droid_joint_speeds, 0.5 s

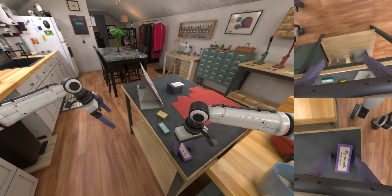R joints 83 45 -96 109 82 -81 50, 422 -188 17, 0 0 -100, -26 97 0, 82. L joints 76 49 -73 86 93 -73 -30, 568 210 99, 19 -38 -91, 89 45 0, 128. Torso joints 392. Base. Head 0 34. Camera 158 0 517, 83 0 -56, 0 -100 0

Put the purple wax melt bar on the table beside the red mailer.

[-0.01, 0.00, 0.00, 0.00, -0.01, 0.01, 0.00, 0.67, 0.00, 0.00, 0.00, 0.00, 0.00, 0.00, 0.00, 0.00, 0.000, 0.000, 0.000, 0.000, 0.00, 0.00]
